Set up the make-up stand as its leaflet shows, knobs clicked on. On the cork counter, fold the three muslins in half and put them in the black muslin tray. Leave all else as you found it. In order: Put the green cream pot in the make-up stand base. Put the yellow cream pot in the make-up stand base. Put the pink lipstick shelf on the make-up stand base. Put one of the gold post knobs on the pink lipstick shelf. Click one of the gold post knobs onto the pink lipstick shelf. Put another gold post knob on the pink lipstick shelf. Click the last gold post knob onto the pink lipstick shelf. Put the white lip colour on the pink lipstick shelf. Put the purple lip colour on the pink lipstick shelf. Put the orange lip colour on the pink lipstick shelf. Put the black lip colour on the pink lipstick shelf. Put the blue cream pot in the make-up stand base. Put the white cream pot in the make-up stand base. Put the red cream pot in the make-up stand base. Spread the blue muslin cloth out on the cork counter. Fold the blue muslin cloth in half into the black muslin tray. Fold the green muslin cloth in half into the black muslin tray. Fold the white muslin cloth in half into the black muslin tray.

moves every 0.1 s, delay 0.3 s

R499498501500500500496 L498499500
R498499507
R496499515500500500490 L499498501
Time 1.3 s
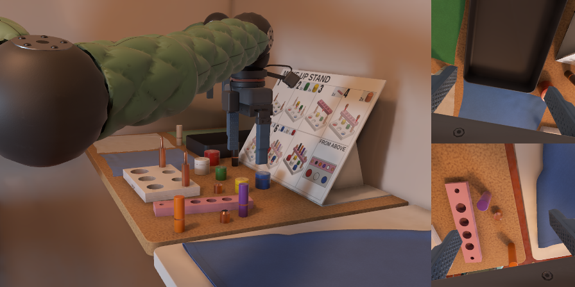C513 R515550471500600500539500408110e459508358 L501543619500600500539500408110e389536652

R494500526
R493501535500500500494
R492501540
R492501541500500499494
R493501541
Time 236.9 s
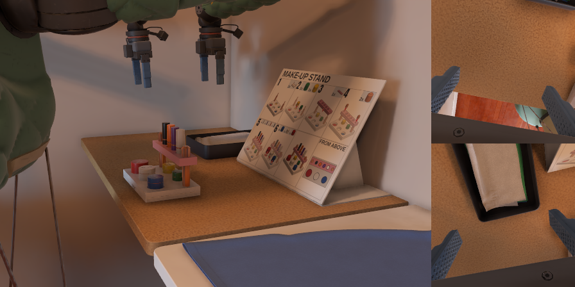C513 R498529616503600501540500408104e562453509 L446531613507600503539500408100e316474608

R526517520502500495482 L534516508502499496482e534513499
R524517519502499495500 L533516507502500496500
R524517519503499495482e491508518 L533515507502500495482
R524518519503500495500 L532516507502500495500
R525518520502500495483 L534516508502500495482
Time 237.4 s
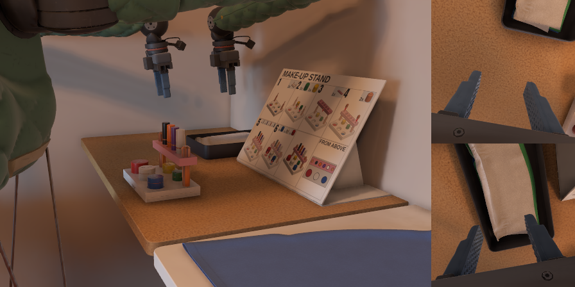C513 R511539627510599504540500408045e561457513 L463540617513599505540500408046e329480609

R525519519502500495500 L533517509502499496500
R525520519503500495490 L533519508502499496491e534516493
R522522516502500496500 L528521506502500496500
R517524512502500497500 L522523506502500497500
R511524508 L514524505
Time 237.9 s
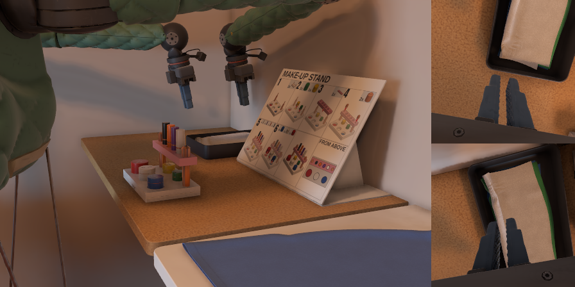C513 R525550638519598508540499408010e558461518 L481550622520598508540500408010e344488607

R508523505 L509523503
R505519502500499499500 L505520502
R503515501 L503516501
R500511500 L501513500
R499510499 L499510500e508510496
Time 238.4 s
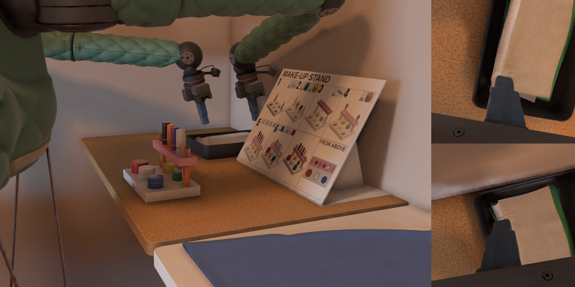C513 R534563644523597510540500409000e556467523 L493563626524597510540500408000e354495604

R498509500 L498508501e509506497
R498507502e491508513 L498507502
R497505504 L497505503
R496503505 L496504505
R496505505 L496505505
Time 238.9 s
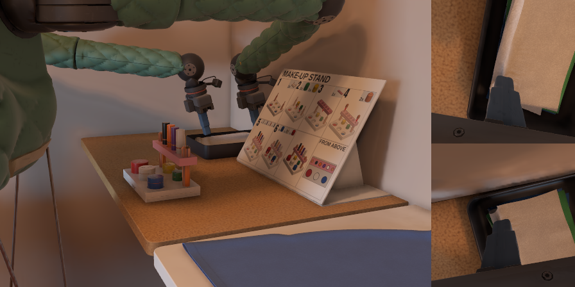C513 R535571645523597510541499409000e555471525 L494571627524597510540500408000e356499603

R497506504 L497507504
R498508502 L498509503
R498508501 L498509501
R498505500 L498505500
hold
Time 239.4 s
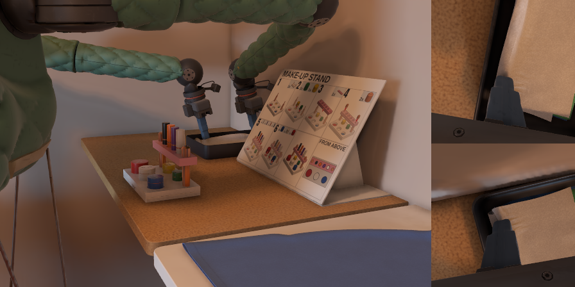C513 R534575648523597510541499409000e553473528 L493575629524597510540500408000e355501603

hold
hold
hold
hold
R499501500 L499501499
R499503499 L499503499
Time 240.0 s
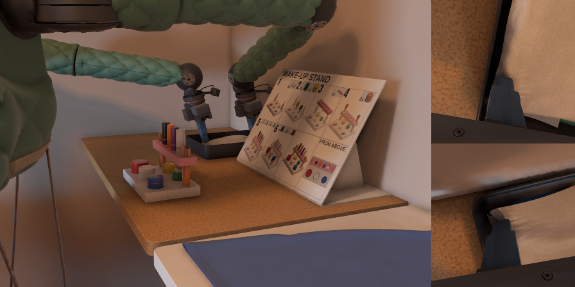C513 R534578648523597510541500409000e552474529 L492578630524597510540500409000e355503602

R499502499
L499499499
hold
hold
hold
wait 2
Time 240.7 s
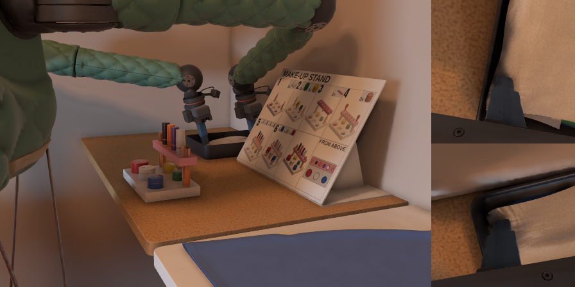C513 R534579648523597510541500409000e552475529 L492579630524597510540500409000e356504602

hold
R499490498 L498490499
R498480498 L498481499
R497470498 L496471499e502490501
R494465497500500500513 L495465497500500500513e501485502
R492464495 L492464495e500485503
R489465494500500500527 L490466493500500500526
R488467491 L486467493
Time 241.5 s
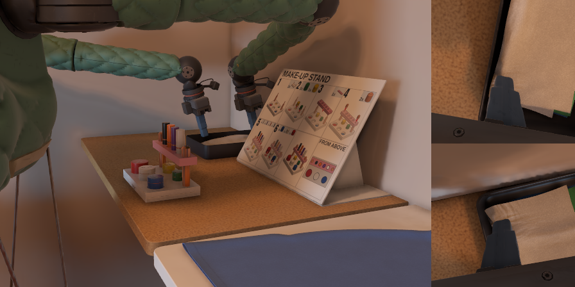C513 R533571648523597510541500409000e553471528 L491571630524597511540500409000e354500603

R485469489499500501513 L483469492499500501514
R481473485499501502500 L477474490499500502500
R478476481499501504514e501493497 L472479489499500503513e484491503
R476479478498500504500 L469480489498501504500e482490503
R477479478498500504513 L469480490498501504514e484489503
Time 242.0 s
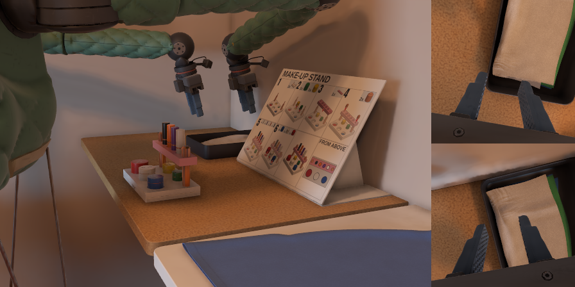C513 R527554644522597510541500409040e555464523 L485554626523597510540500409040e347491606

R476480477497500505500 L469482489498500504500
R477480477497500505514 L469482489498500504513
R476479478498501505500 L468481489498500504500
R476480478498501504513 L468481489498500504514
R476479477498500504500e501495497 L468480489498500504500
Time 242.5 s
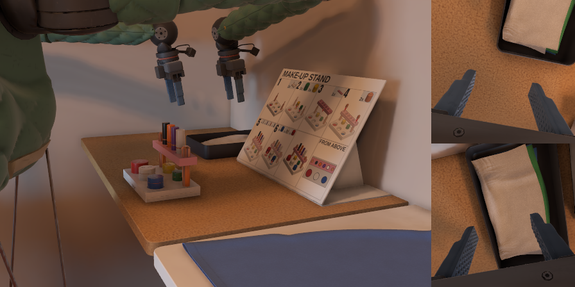C513 R515543632514599506541500409077e559459517 L469544621517598507540500408077e334483608

R477479478498500504511e501494497 L470482489498501504510
R478481480498500504500 L472484490498501503500
R480484482498500504505 L474485492499500503506
R485487486498500503500 L480488493499500503500
R489490489 L485490494499500502500
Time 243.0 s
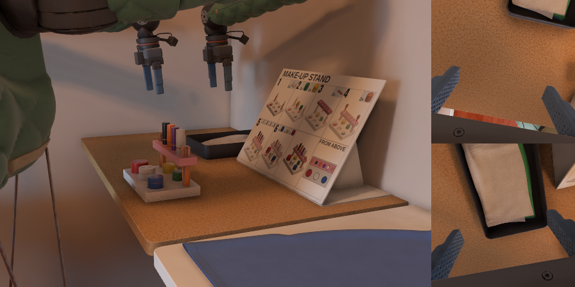C513 R503533621507600503540500408105e562455511 L453535615510599504539500408104e322477609

R494494494499500501500 L492495496
R497497498500500501500
L499499499
hold
hold
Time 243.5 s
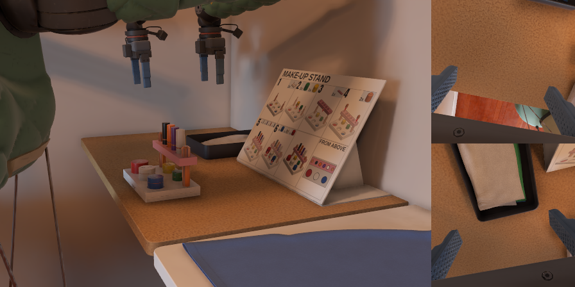C513 R497528615503600501540500408110e563454509 L445531612507600503539500408110e315475608

L498498499
hold
R498498499 L498498499
R498498499
hold
hold
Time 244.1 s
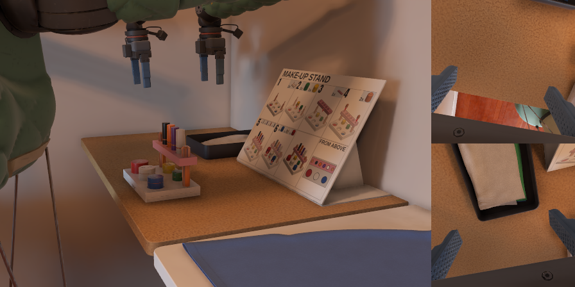C513 R497528615503600501540500408110e563454508 L445531612507600503539500408110e314475608

hold
hold
hold
hold
hold
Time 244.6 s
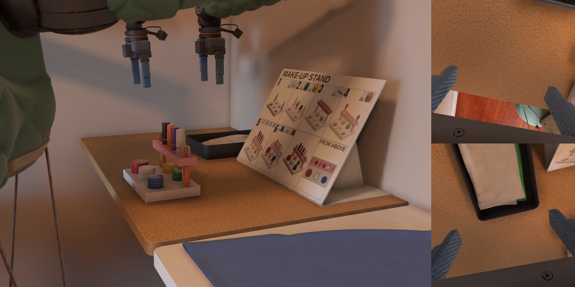C513 R497528615503600501540500408110e563454508 L445531612507600503539500408110e314475608

hold
hold
hold
hold
hold
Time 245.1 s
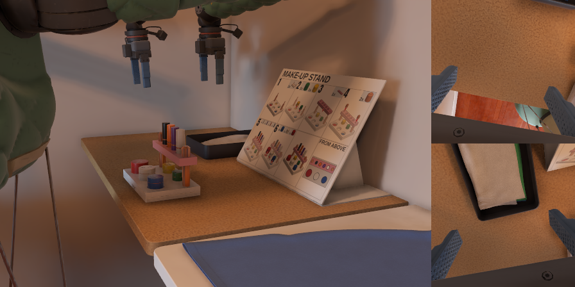C513 R497528615503600501540500408110e563454508 L445531612507600503539500408110e314475608

done
